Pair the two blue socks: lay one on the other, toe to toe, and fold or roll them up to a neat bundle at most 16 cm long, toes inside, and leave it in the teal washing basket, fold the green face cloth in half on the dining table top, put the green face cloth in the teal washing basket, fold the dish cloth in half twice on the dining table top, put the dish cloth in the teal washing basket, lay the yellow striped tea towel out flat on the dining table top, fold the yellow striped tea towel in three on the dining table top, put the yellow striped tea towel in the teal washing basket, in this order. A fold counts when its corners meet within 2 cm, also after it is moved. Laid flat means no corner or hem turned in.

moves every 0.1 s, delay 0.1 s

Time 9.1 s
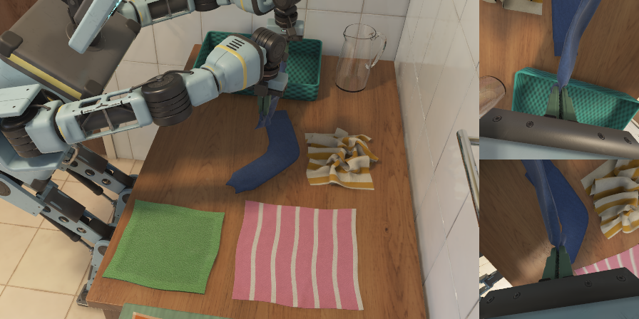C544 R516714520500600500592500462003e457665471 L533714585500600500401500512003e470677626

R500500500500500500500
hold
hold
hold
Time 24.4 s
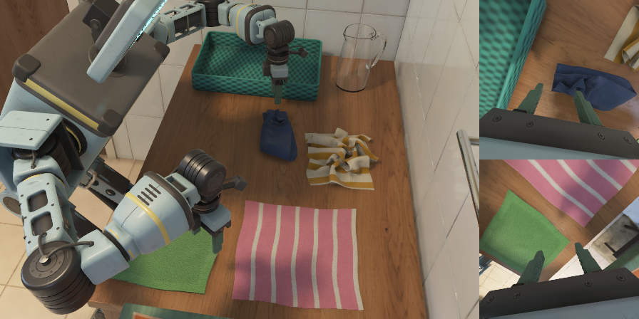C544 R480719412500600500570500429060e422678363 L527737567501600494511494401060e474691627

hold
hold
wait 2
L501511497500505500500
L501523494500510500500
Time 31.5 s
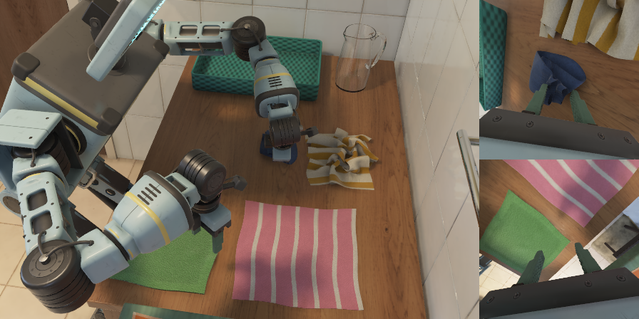C544 R480719412500600500570500429060e422677363 L526745514501582557499557418044e505675553

L499482473481500500500
L500472478475502501510
L501476493478512503500
L501487507486524504518e499492536
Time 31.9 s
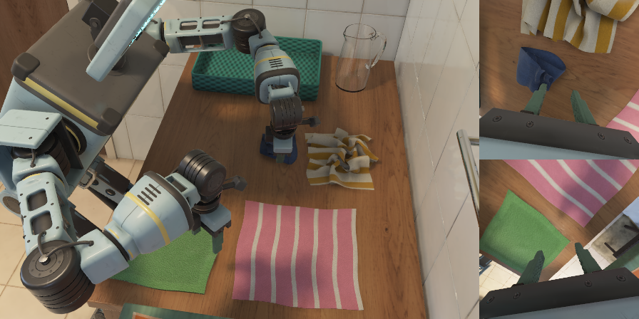C544 R480719412500600500570500429060e422677363 L526737503501595530495530405053e505672558

L501494512492531505500e499496530
L500497513495534505511e498500525
L501499514496534504500e497502525
L501500515496535504512e496501525
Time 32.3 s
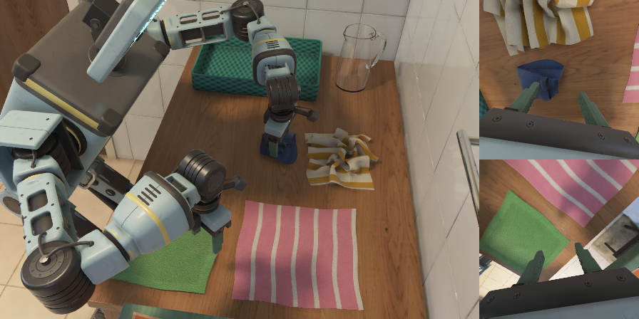C544 R480719412500600500570500429060e422678363 L526734509505599516449517416076e504671572

L500501516496535505500
L500500517496535505511
L500501518496535504500
L500501517496535504511
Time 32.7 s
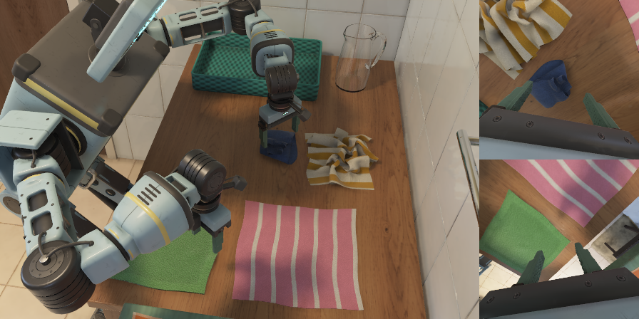C544 R480719412500600500570500429060e422677363 L527734516505600507412507453099e502672584

L500501517496535505500e493503521
L499501516497532504500
L500500510498519502500
hold
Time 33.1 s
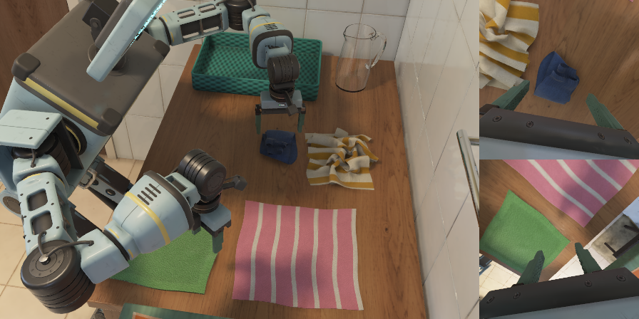C544 R480719412500600500570500429060e422677363 L526735523501600500400501499110e499674594

L500500500500501500500
hold
L500501500500501500500
L501509501500505500500
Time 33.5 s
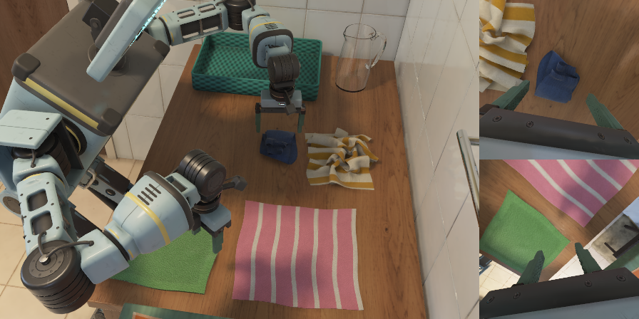C544 R480719412500600500570500429060e422677363 L526735523500600500400500502110e498675595

L502518502500510500500
L503527504500513500500
L503531503500513500500
L502529502500508500500
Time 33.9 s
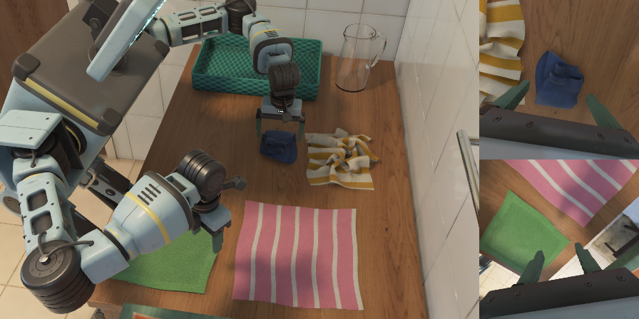C544 R480719412500600500570500429060e422677363 L527744524500600500402500518110e498678595

L501524500
L500518500
L500512500500500500480e501502498
L499507500
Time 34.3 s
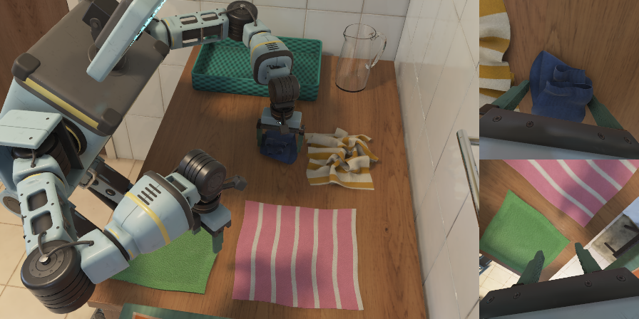C544 R480719412500600500570500429060e422677363 L528753525500600500403500523108e499684595

L500502499500500500466
L500501499
L500501499500500500490
L499501498500500500490
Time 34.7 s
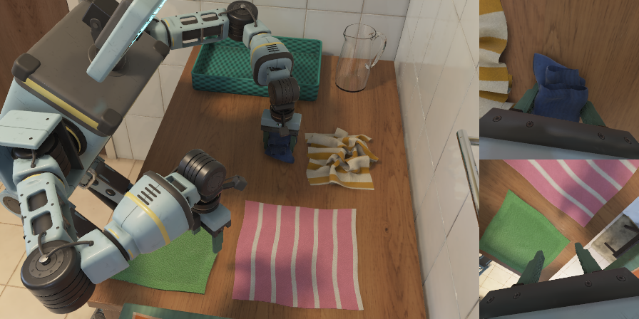C544 R480719412500600500570500429060e422677363 L528754524500600500403500523066e499684594

L499501498500500500490
L500501499500500500490
L500501499500500500490
L500501498500500500490
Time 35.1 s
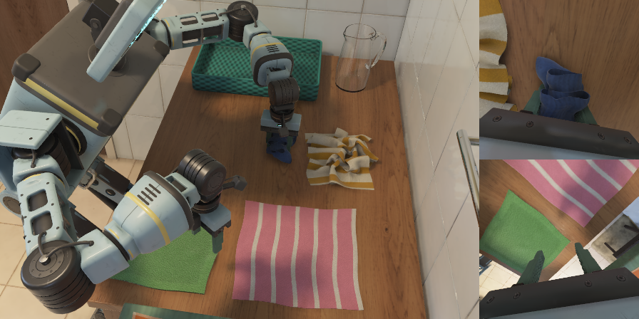C544 R480719412500600500570500429060e422677363 L527754524500600500403500523047e499684594

L500501498500500500490
L500501499500499500490
L499501500500499500490
L499501500500500500490
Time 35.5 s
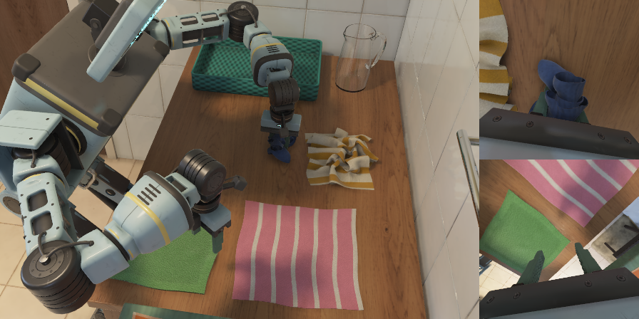C544 R480719412500600500570500429060e422677363 L527754523500600500403500522030e499684593

L500501500500500500490
L500501500500500500490
L500501500500500500490
L500501500500500500491
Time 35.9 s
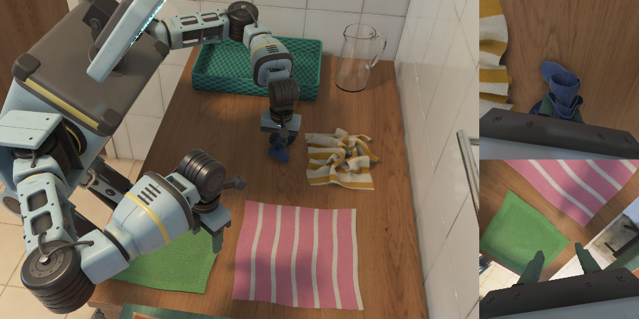C544 R480719412500600500570500429060e422677363 L527754523500600500402500522016e499684594

L500501500500500500491
L500501500500501500492
L500501500500501500492
L500501500500500500492
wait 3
L500489500
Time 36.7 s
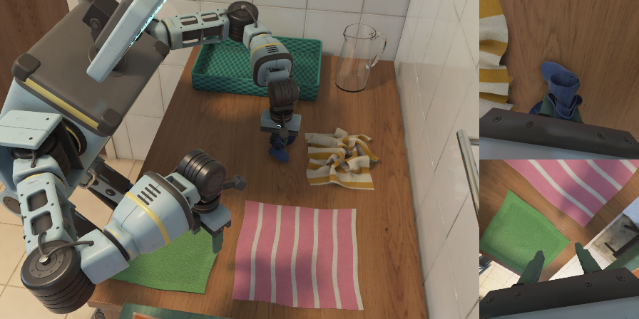C544 R480719412500600500570500429060e422677363 L527754523500600500403500522016e499684594

L500475502
L500461505
L501454511e494479511
L505459526e489481520
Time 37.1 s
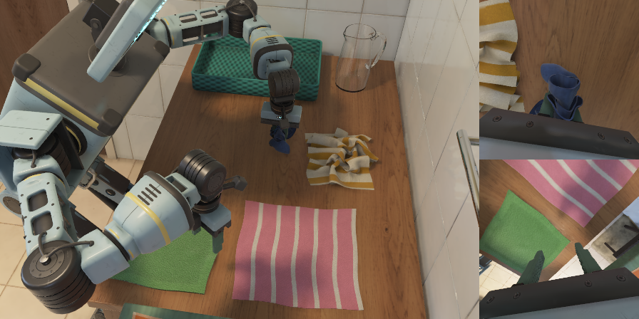C544 R480719412500600500570500429060e422677363 L527744524500600500403500522015e499680595

L508471541e484489529
L510484551500499501500e480496534
L511492555e478501534
L511496555500499500500e477503532
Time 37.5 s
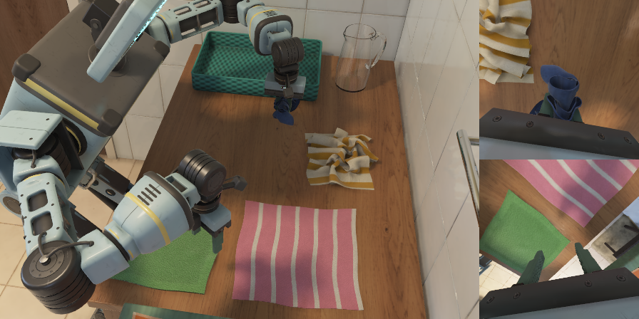C544 R480719412500600500570500429060e422677363 L531731541500600500402500522015e492674607

L511496555e477503528
L511496555500499500500e478503525
L511496555e479504522
L511496555501499500500e481503518
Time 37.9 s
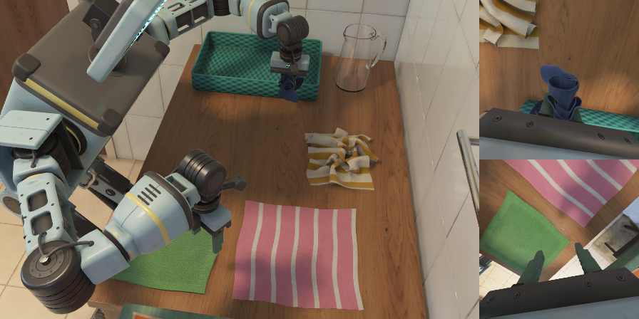C544 R480719412500600500570500429060e422677363 L536729565500600499402500520015e481676620

L511496555e483502515
L511495555500499500500e485502513
L511495555e487501510
L511496555
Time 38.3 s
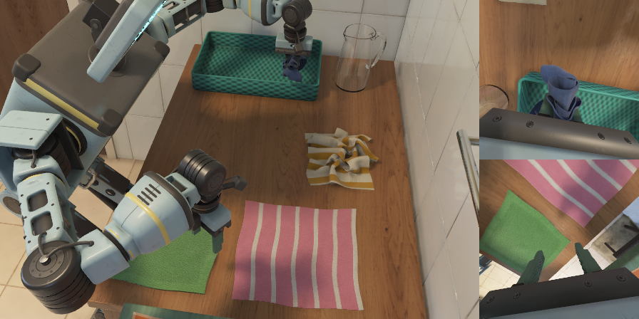C544 R480719412500600500570500429060e422677363 L540727587500600500402500519015e474677628

L511496555501499500500
L511496555
L511496555501499500500
L511496554
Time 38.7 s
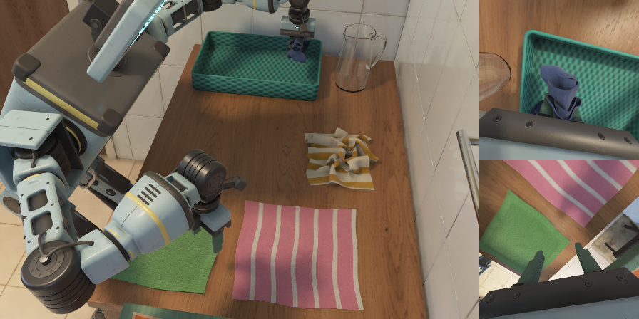C544 R480719412500600500570500429060e422677363 L545725611500600500402500518015e471678630

L511496550500499499500
L509497541e509495491
L507498530
L504498516
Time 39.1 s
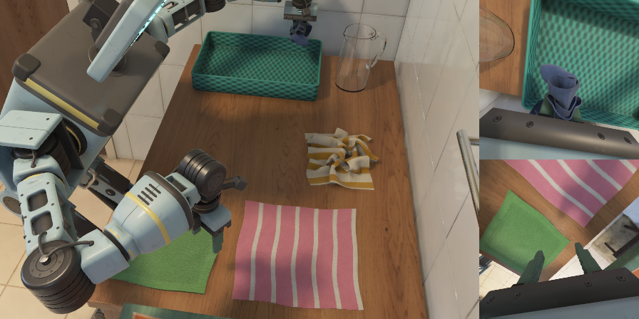C544 R480719412500600500570500429060e422677363 L550724636500600499401500516015e474677627

L501500505
hold
hold
L500511500
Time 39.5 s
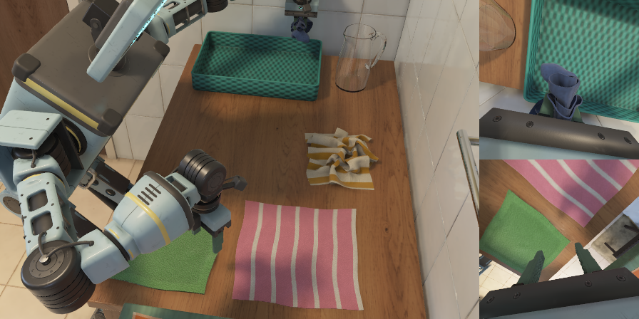C544 R480719412500600500570500429060e422677363 L551723641500600500401500516015e475676626

L500524501
L500536502
L499542502500501500500
L499540500
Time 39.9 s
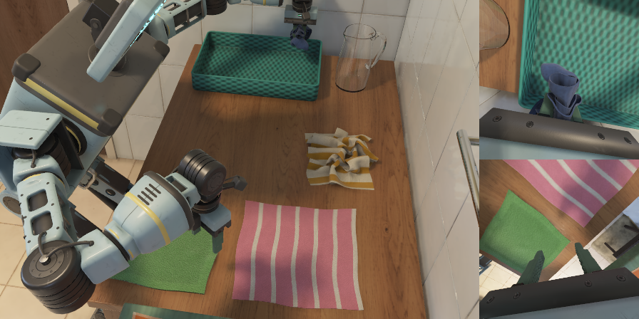C544 R480719412500600500570500429060e422677363 L551733641500600500401500516015e475680627

L500533500
L501524500
L501516500500500500510
L500508500500500500508
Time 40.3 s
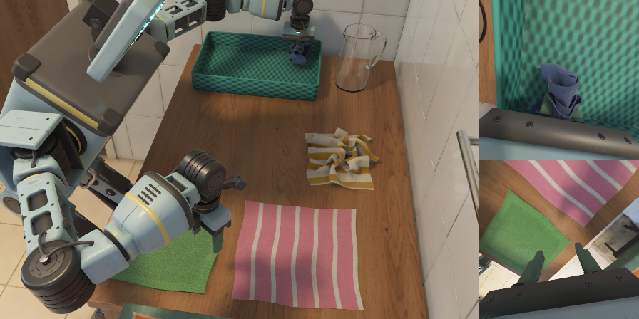C544 R480719412500600500570500429060e422677363 L551748641500600500401500517015e475685627

hold
L500499500
L500498500500500500526
hold
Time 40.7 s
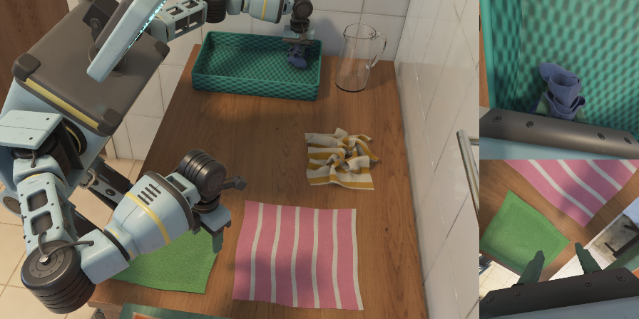C544 R480719412500600500570500429060e422677363 L551750641500600500401500517024e475686627

L500499500500500500540
L500499500500500500532
L500498500
hold
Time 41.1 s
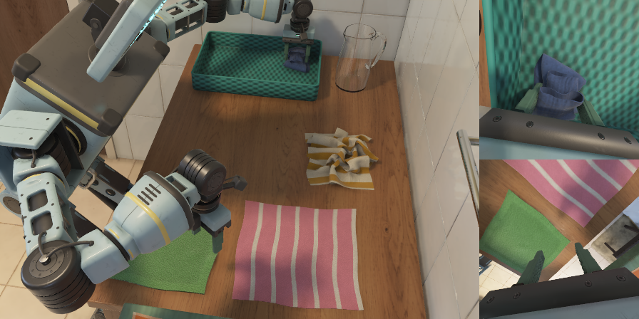C544 R480719412500600500570500429060e422677363 L551749641500600500401500517071e475686627

hold
hold
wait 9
L500487500e498493501
L500473498e497487502
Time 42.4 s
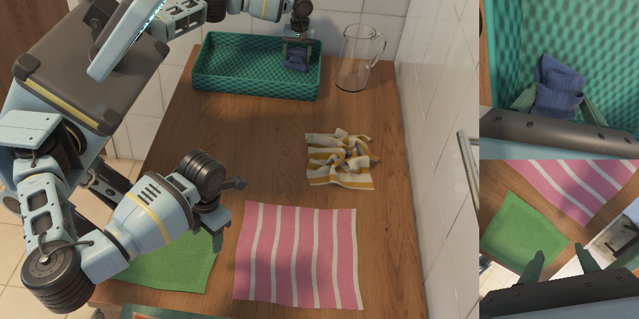C544 R480719412500600500570500429060e422677363 L551748641500600500401500517075e475685627

R500500500 L497460491
R501500500500499500500 L493456482
R503501501500496500500 L488468467500499500500
R504503501500492500500 L484485452500498501497
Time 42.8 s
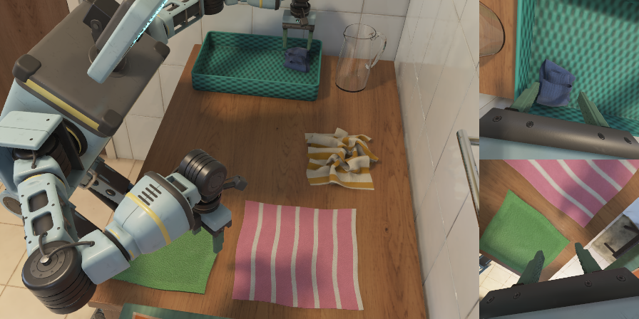C544 R481719412500600500571500430060e423678363 L549731635501600500401501517075e472680629

R504503501501491500500 L481494443500497501500
R504503501501492500500 L479498439
R504503501500492499500 L478500437500498500500e496499503
R505503502500491499500 L478500437499498501500e503497499
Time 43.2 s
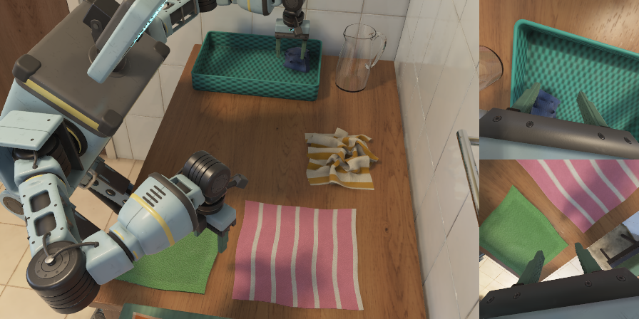C544 R482721413500600501579501439060e424679364 L540729610501600501401501514072e466680633

R505503502500491500500 L479500436499498501500e508497495
R504503501501492500500 L479501437499498501497e512497492
R504502501501492500500 L479500437499498500500e516496487
R504502502500492500500 L479500436499498500500e520494483
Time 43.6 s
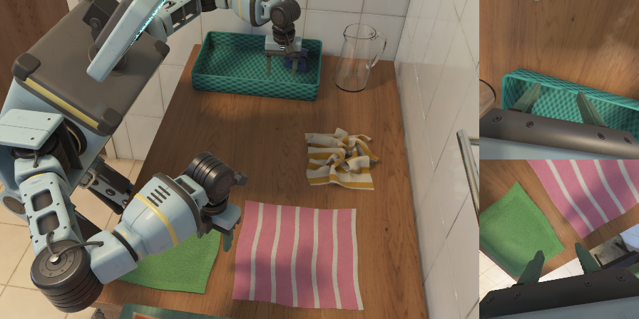C544 R484722414500600501586500449060e425679365 L532728586500600501401500511070e469678631

R505503502500491500500 L479500436500498501500e525494480
R505503501501491500500 L479499437500498501500e527493476
R504503501501492499500 L478500438499498501500e528491471
R504502501500492499500 L479500438499498500496
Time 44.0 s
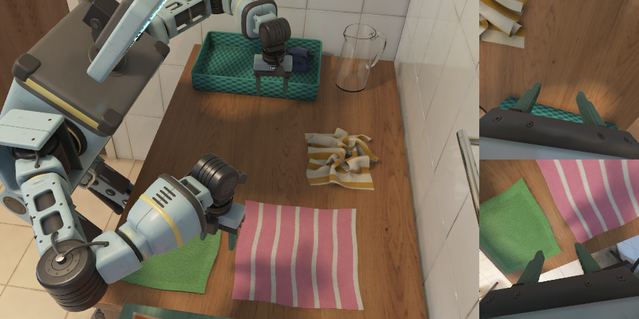C544 R486723414500600502593501462060e427680365 L521728555500600501400500507069e480676622

R504502501500491500500 L479499438500498500500
R505503502501491500500 L479499438500498500496
R504503502501492500500 L479499437499497500500e527490451
R504502501500492500500 L479499437e524490448
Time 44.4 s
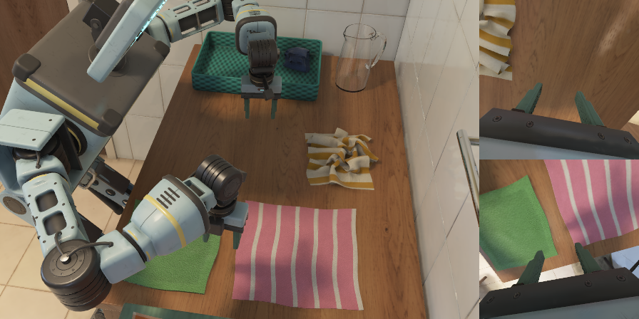C544 R488724415500600503597501475060e429680366 L512728527500600501400500504064e493673605

R504503501500492500500 L479499438499498500500e521494443
R504503501501492500500 L479499438499498500500e517496440
R504503501501491499500 L479499439500498500497e512496438
R504503502500491499500 L479499439500498500500e507496438
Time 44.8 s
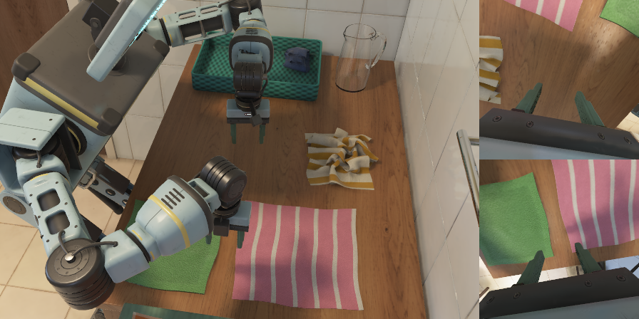C544 R490725415500600503599501488060e430681367 L502727499500600500400500500061e502669580

R504503502500492500500 L479499440499498500500e502497441
R505501502501493500500 L481499443499498500500e497498442
R503502501501494500500 L484500452e494498451
R502502500500495500500 L488499463499499500500
